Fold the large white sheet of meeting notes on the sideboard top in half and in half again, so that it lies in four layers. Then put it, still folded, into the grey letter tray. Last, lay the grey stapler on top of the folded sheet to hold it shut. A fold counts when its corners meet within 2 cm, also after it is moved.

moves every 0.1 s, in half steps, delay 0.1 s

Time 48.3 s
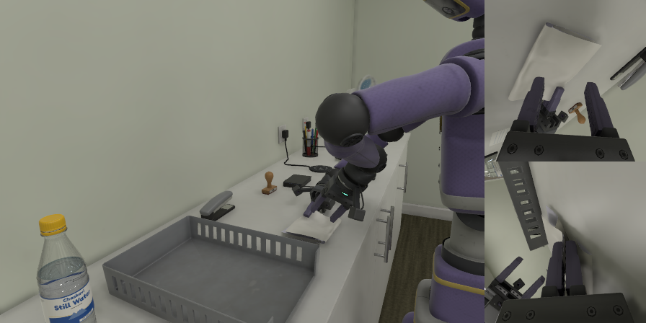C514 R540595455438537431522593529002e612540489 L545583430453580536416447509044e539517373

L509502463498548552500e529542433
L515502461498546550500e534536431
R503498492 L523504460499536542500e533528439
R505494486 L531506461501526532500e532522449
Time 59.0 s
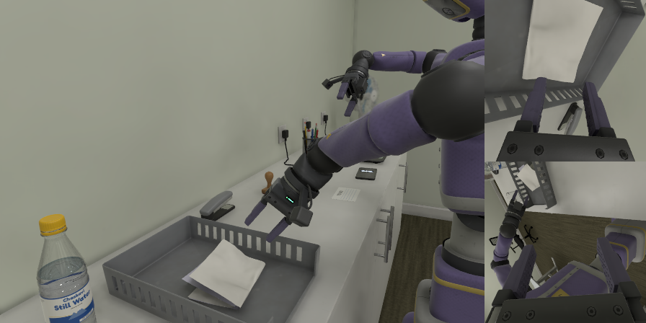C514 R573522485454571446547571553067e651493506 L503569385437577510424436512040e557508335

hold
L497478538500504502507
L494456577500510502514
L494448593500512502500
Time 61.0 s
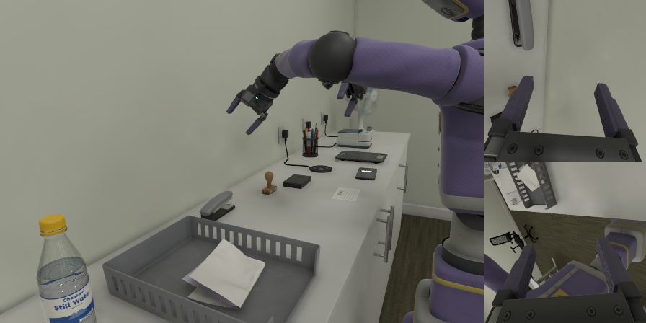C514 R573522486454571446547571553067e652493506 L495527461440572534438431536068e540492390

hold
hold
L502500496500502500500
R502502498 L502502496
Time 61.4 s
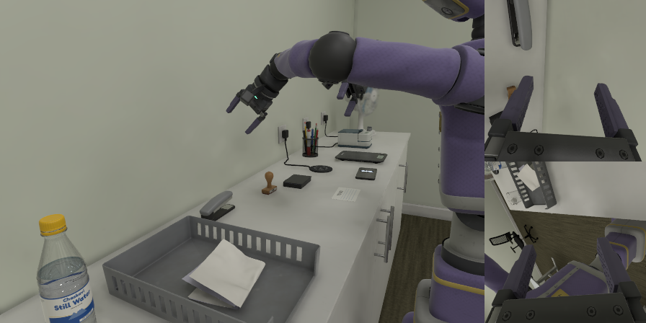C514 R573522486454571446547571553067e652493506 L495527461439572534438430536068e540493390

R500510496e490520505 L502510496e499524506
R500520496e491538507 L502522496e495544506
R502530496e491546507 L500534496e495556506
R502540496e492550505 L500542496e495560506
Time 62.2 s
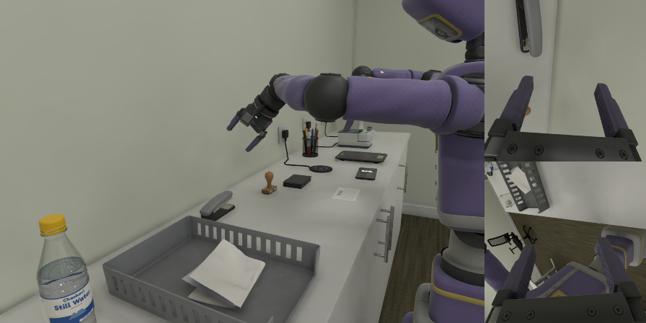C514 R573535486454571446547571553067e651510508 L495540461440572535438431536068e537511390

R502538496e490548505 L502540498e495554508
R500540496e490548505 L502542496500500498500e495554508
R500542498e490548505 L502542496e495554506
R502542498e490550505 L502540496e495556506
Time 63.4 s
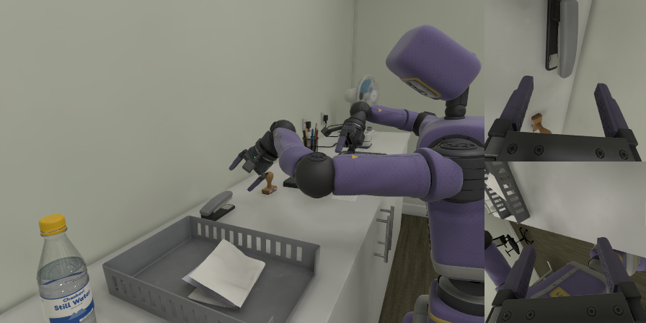C514 R573564486454571447547571553067e650545510 L495569461440573535437431536068e533549390

R502532496e488548505 L502530498500500502500e495552508
R502522498e488542505 L502522496e495544508
R502510498e488526505 Le499530508
hold
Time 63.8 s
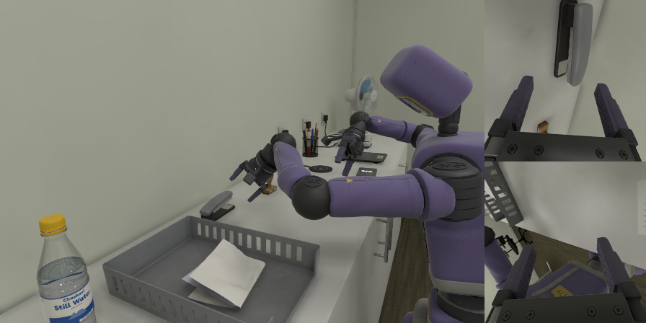C514 R573570486454571447547571553067e649553510 L495575461440572535438431537068e532558391

hold
hold
hold
hold
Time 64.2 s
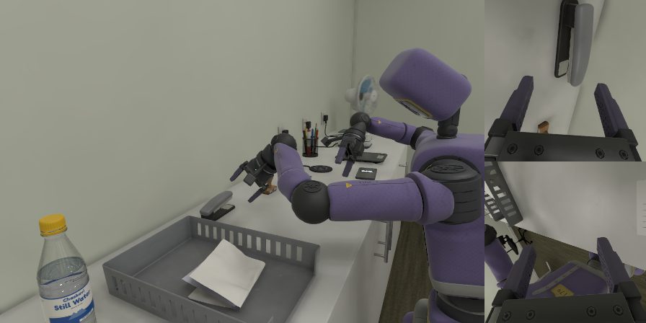C514 R573570486454571446547571553067e649553510 L495575461440572535438431537068e532558391

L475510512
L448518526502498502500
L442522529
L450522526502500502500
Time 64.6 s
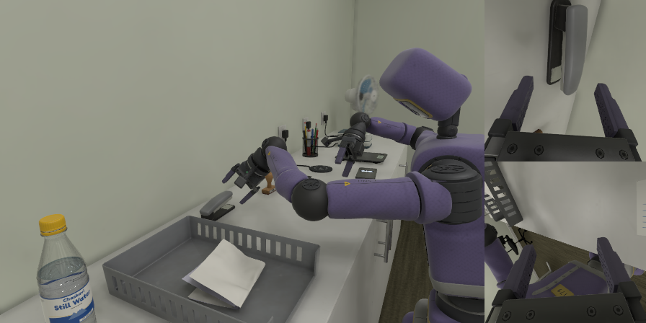C514 R573570486454571447547571553067e649553510 L488578465439572535438430536068e533558395

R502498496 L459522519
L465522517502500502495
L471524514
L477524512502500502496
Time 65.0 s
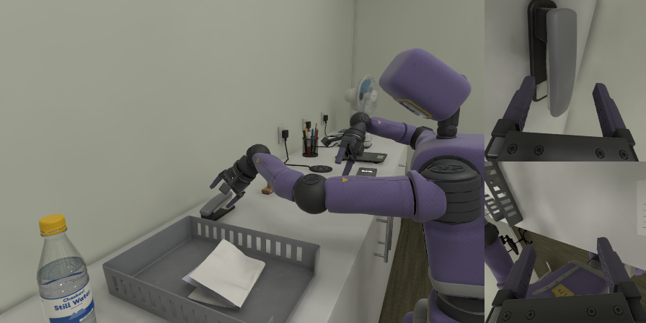C514 R573570486454571447547571553067e650553510 L478583470439571535438430535063e535559404

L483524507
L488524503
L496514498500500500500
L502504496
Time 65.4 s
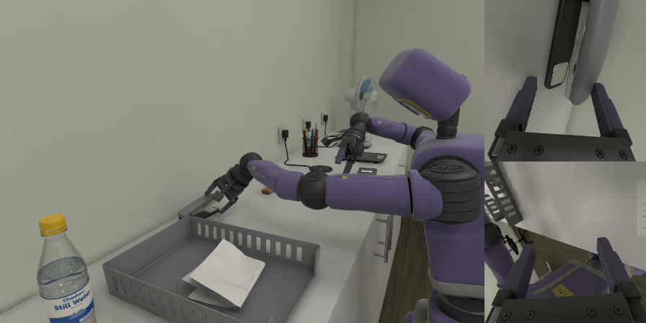C514 R573570486454571446547571553067e650553510 L474589473439571536439429535060e538559410

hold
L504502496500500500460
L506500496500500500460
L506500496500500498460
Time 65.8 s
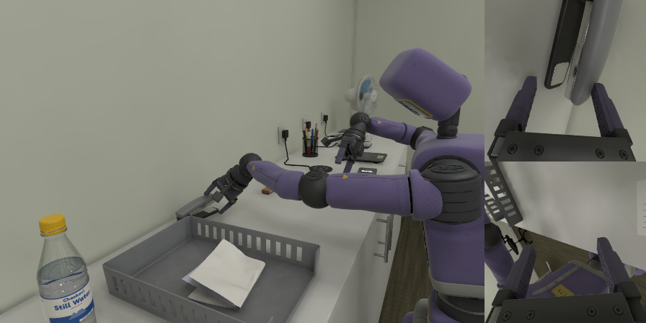C514 R573570486454571446547571553067e649553510 L474589473438570536439429535061e539559412

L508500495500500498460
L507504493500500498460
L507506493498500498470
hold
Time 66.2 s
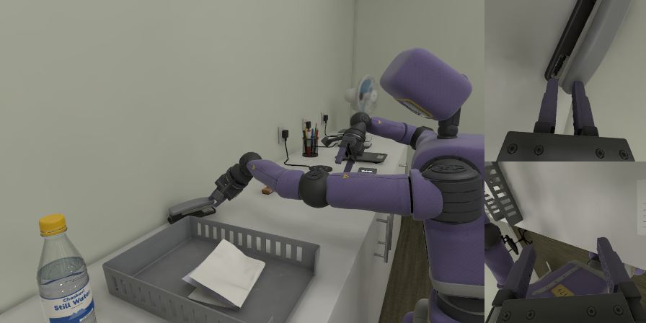C514 R574570485454571446547571553067e649553510 L474588472438570536439428534009e539559412

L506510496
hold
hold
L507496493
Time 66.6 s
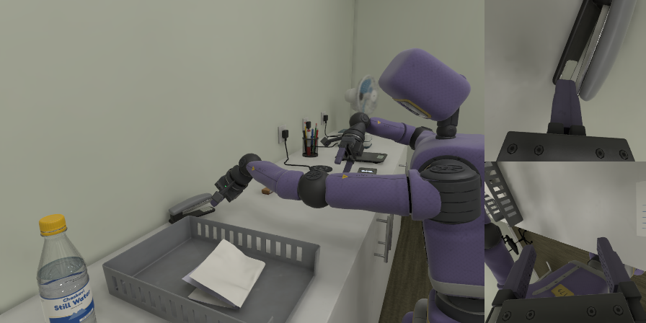C514 R573570486454571446547571553067e649553510 L474589473439571535438429535000e539559412

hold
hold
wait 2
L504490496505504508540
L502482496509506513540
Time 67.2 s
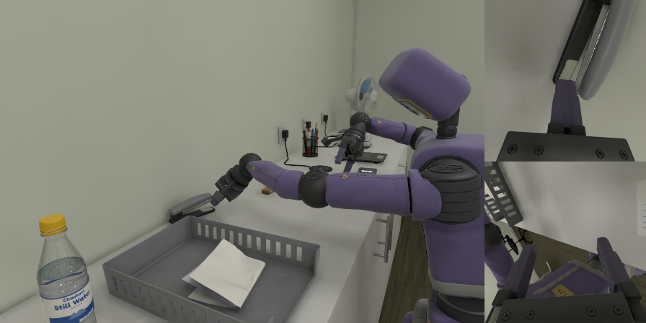C514 R573570486454571446547571553067e649553510 L474589473438570535439429535000e538559410

L501484494511508515540
L501490494511508515536
L498494498509508515500
L492496501509510513500
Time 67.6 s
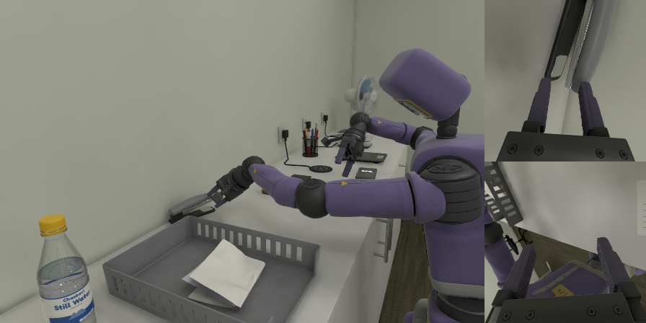C514 R573570485454571446547571553067e650553510 L473586473433560544450420533044e536563404

L488496503511510515500
L486498505513508515500
L483500507513508517500
L481500512514510519500
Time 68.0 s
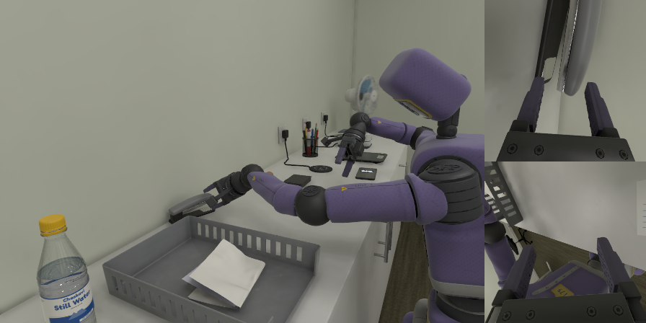C514 R573570486454571446547571553067e650553510 L470586474431550552460413529045e536565403

L483502511514506519500
L485500509516500519500
L489500509516500519500
L493500507513500517500
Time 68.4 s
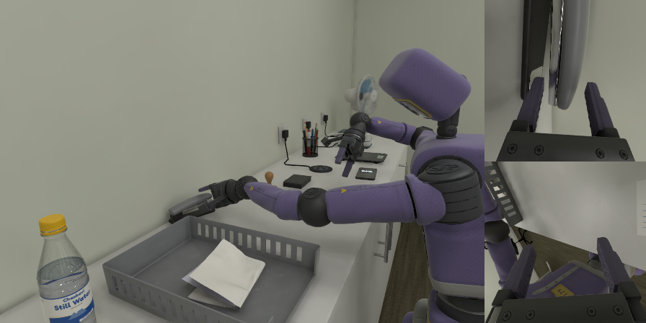C514 R573570486454571446547571553067e650553510 L465586478427534560474406521045e538567407

L500500500509500509500
hold
L507498493
L507498493500500500460
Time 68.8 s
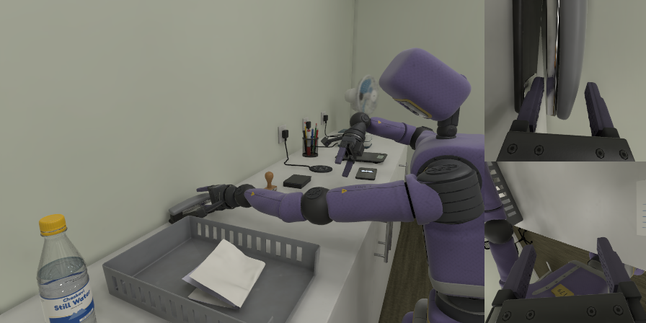C514 R573570486454571446547571553067e650553510 L464587479425524562481403515045e540568411

L508496495500500500460
L507496493500500500460
L507498493500500500460
hold
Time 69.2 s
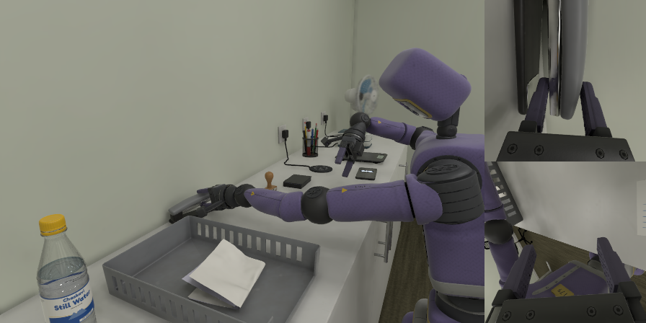C514 R573570486454571446547571553067e650553510 L464587479425524562481403515033e540568411

hold
hold
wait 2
L511482489
L517464485
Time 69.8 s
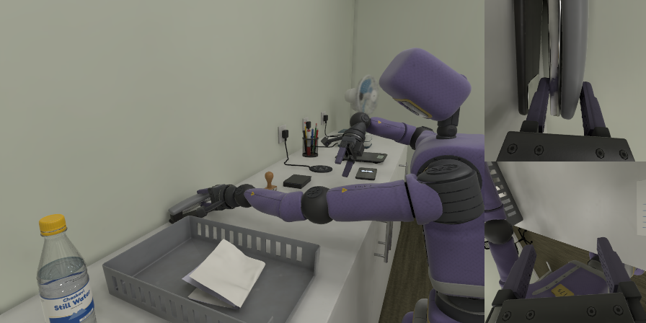C514 R573570486454571446547571553067e649553510 L464586479425525562481403516032e539568409

L521454482
L523450482
L525446482
L525446482
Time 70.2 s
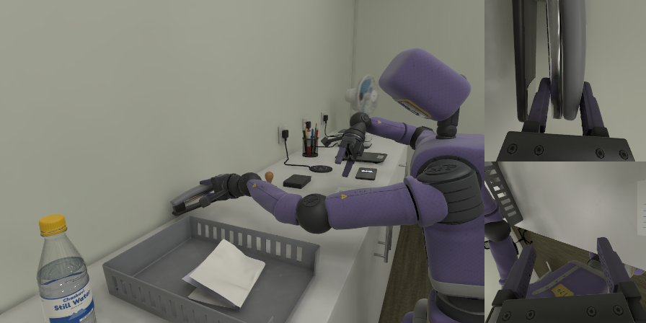C514 R573570486454571446547571553067e650553510 L468576476425525561481403515030e535568400

L515464487
hold
hold
L504498498
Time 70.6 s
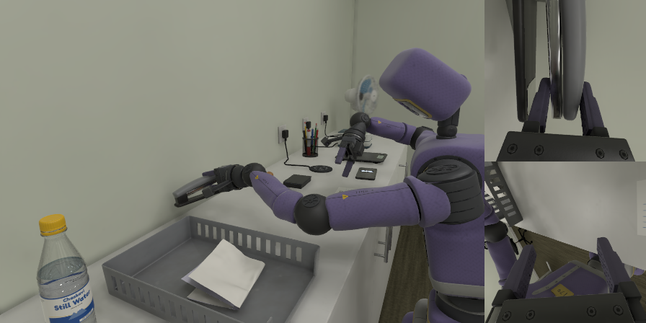C514 R573570486454571446547571553067e650553510 L469571474425525562481403515030e534567397

hold
L504496496
R502488496e490498503 L504486496500500502500e503488508
R502472496e490488501 L504468496e507474509
R502458496502500502500e488476501 L504454496e511462513
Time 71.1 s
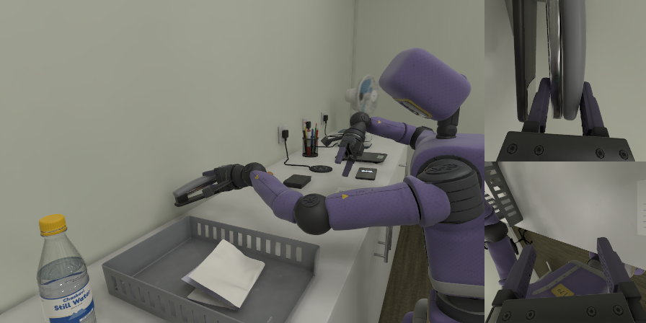C514 R573569485454571446547571553067e649553510 L469570475425524562481403515030e535566397

R502448498e486472501 L504446496e511456515
R502450498e484474501 L504450496e511456515
R502456498e484474501 L504456496e511458513
R502462498e488474499 L504462496e511458513
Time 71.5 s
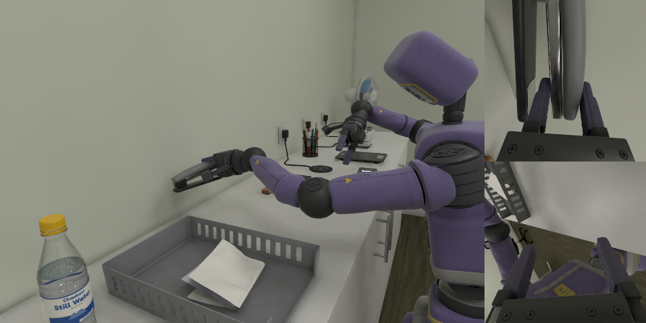C514 R574558485453571447546571554067e648545510 L469558475425524562481403515030e537555399

R502460496e486472499 L504460496e511456513
R500460496e486472499 L504460496e511456515
R500468498e488474499 L504468496e513460517
R500482498e492482499 L502484496e511470515
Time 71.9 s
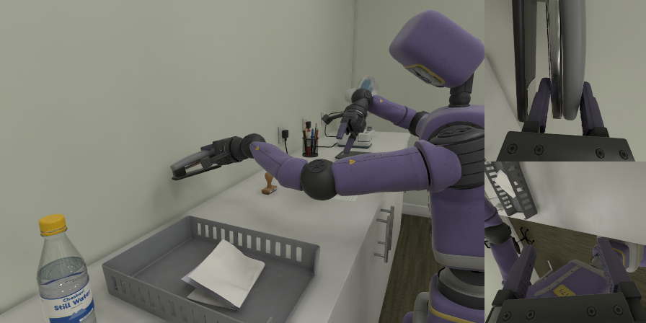C514 R573549485453571447546571554067e647538509 L469550475425524562481403515030e539547400

R502494498500500498500e490498501 Le507486513
hold
hold
R502498496
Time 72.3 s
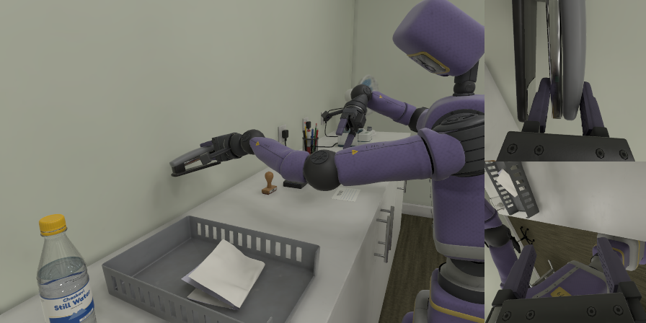C514 R573548486454571447547570553067e647537509 L469550475425524562481403515030e540545401

hold
L528500494500496500500
L565506489500490502500
L585512485502486504500
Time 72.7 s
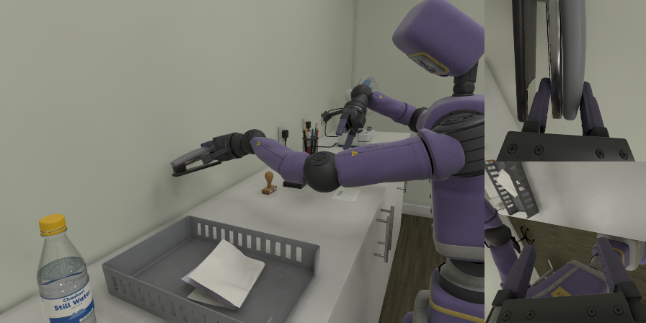C514 R573548486454571447547570553067e647537509 L473550474424525560481403515030e540550398

L583518483502486504500
L573534488502488504500
L563552491502488502500
L555570491502490502500
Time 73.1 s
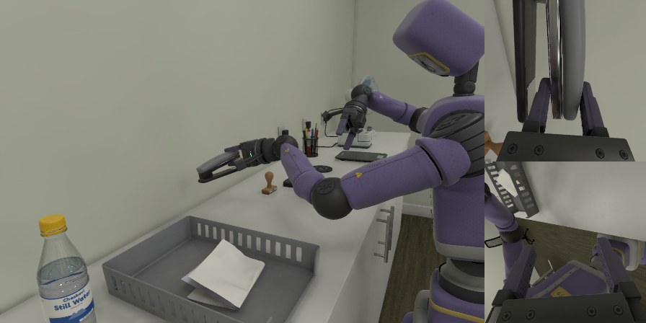C514 R574548486454571447547570553067e647537509 L488555472418522552482402512030e543560395

L550582494500492502500
L540584493500492502500
L529578492500490502500
L519566492
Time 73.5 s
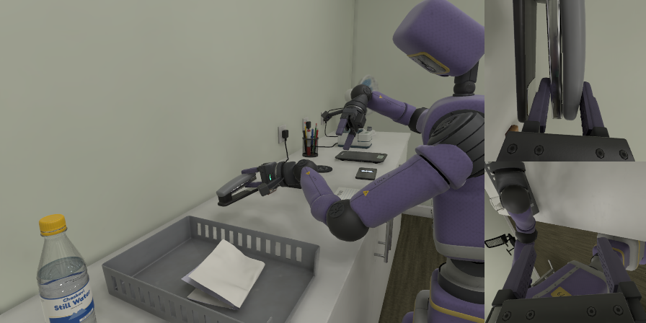C514 R573548486454571447547570553067e647538509 L499572471414521546482402510030e551571394

L512552495500498500500
L506538496
L504526496
L502514496500500500516
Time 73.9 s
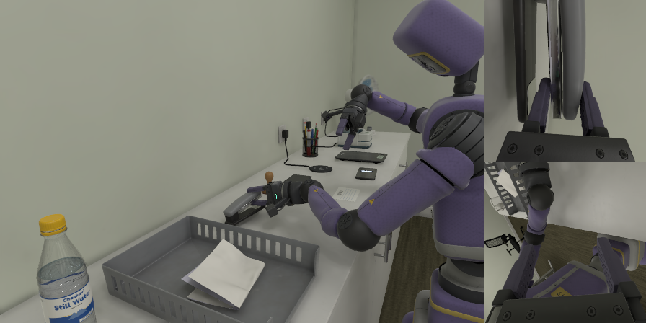C514 R573548486454571447547570553067e647538509 L501585470412520544482402509030e556576394

hold
hold
hold
hold
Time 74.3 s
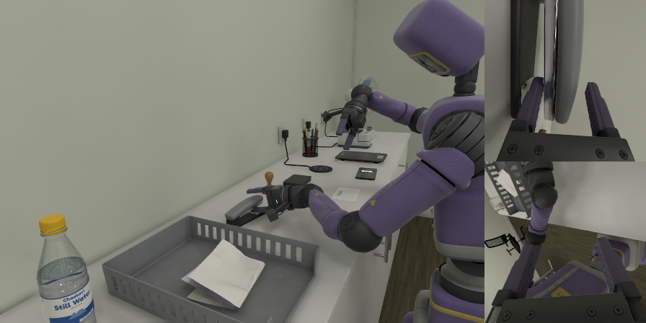C514 R573548486454571447547570553067e647538509 L501587470412520544482402509046e556576394

L506498496
L509498493
L509498493
L521496488
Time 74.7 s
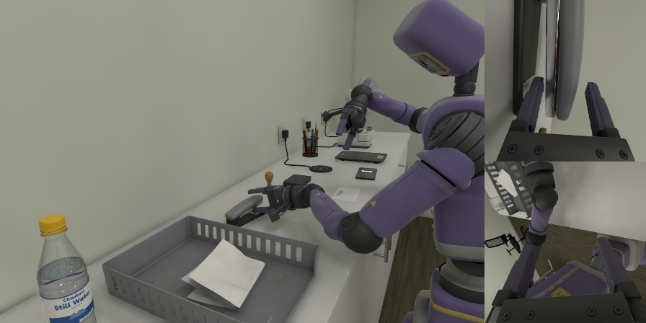C514 R573548486454571447547570553067e647538509 L503587469412521544482402509046e557576393

L542492476e504510478
L548490472500500498500e504510476
L536486479498500494500
L516480481491502483508
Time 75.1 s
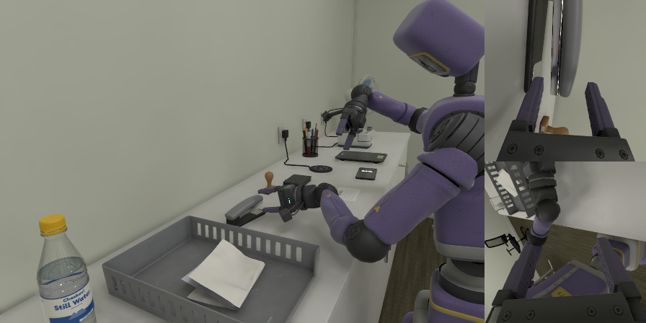C514 R573548486454571447547570553067e647538509 L511585465413522544480402510046e558578389

L496472478481508463500
L484470475474510452508
L482472471472512450500
L482478475470512448504
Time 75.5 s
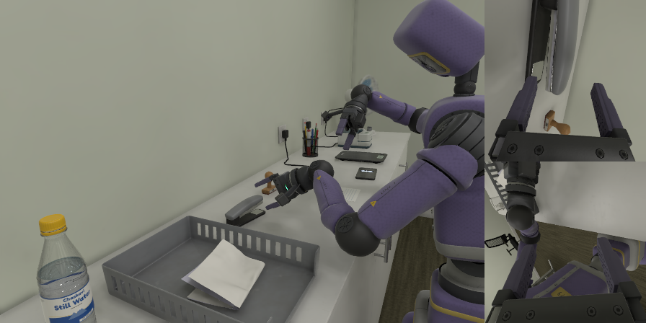C514 R573548486454571447547570553067e647538509 L509580461425551542456414526060e552574387

L478484480468510449500
L473488486468510449505
L469494491468510450500
L477496494475508462500
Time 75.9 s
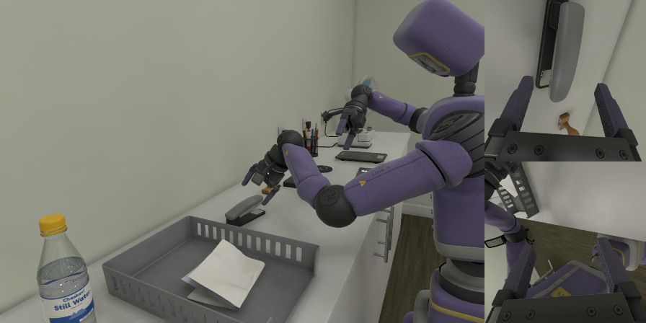C514 R573548486454571447547570553067e647538509 L503577457455584530431446548068e544561393

L492496495488502481500
hold
hold
hold
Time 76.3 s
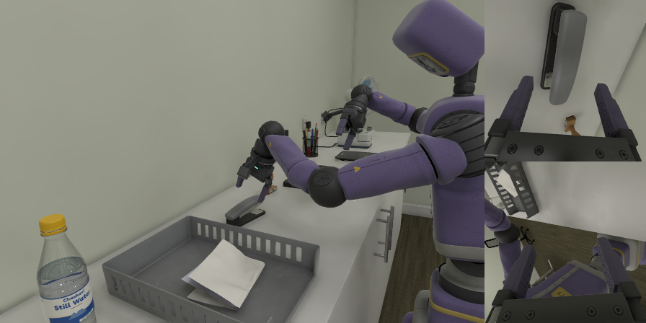C514 R573548486454571447547570553067e647538509 L501577457467591524426459553068e542554399

hold
hold
L502500496
L501500494
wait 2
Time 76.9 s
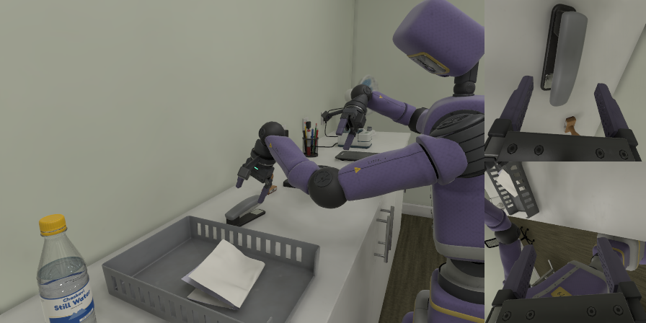C514 R573548486454571447547570553067e647538509 L501577456467591524426459553068e542554399

hold
L493522509500512498500
L486544519498520498495
L486548519498514500500
L487544513500506500494
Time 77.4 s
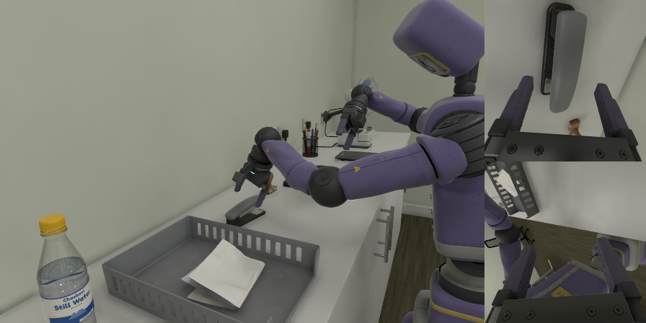C514 R573548486454571447547570553067e647538509 L499583460470592525430461560063e543554402

L491536507
L494528502
L500516500
L502504498
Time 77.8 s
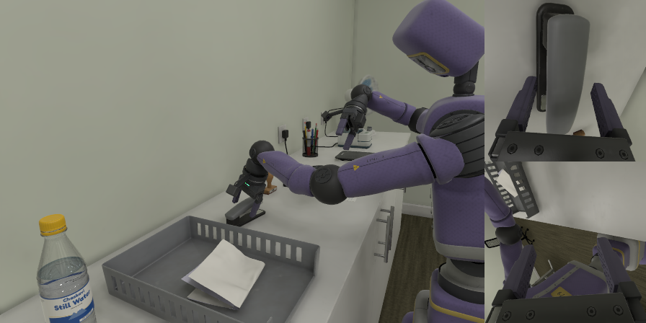C514 R573548486454571447547570553067e647538509 L496590462471592526431461561060e544554404

hold
L504498496500500500460
L504498496500500500460
L502498496500500500460
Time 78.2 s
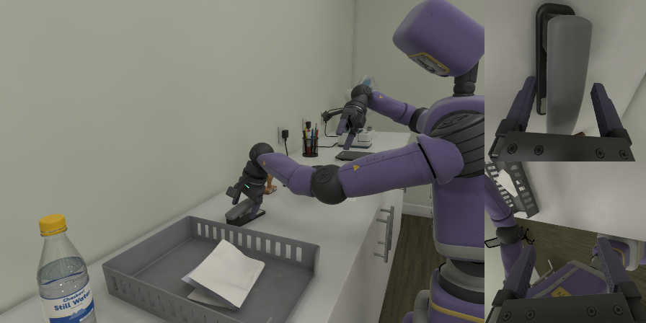C514 R573548486454571447547570553067e647538509 L496591462471592526431461561060e544554404

L502498496500500500460
L504498496502500500460
hold
L504498496500500500500
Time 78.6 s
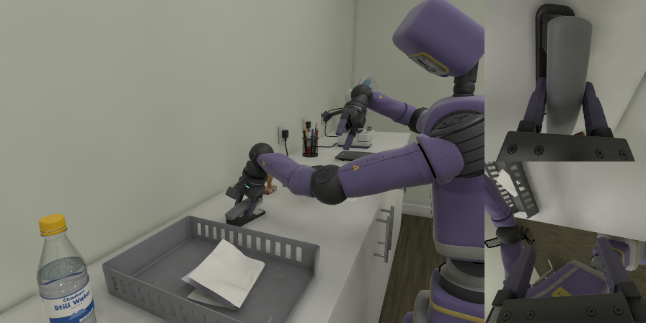C514 R573548486454571447547570553067e647538509 L496591462471592526431461561036e544554404

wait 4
L506496496
hold
hold
hold
L505476492
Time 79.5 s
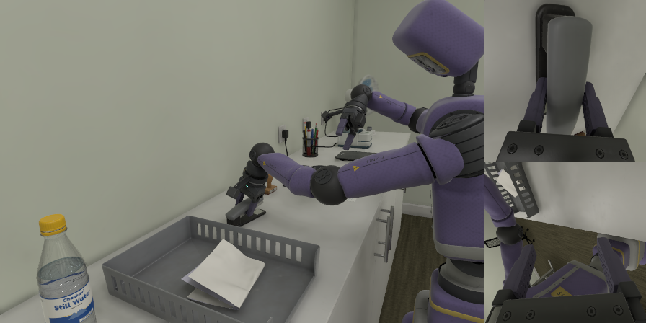C514 R573548486454571447547570553067e647538509 L496591462471592526431461561036e544554404

L509456487
L512442479500498500500
L511430469500496500500
L506422451500496500500
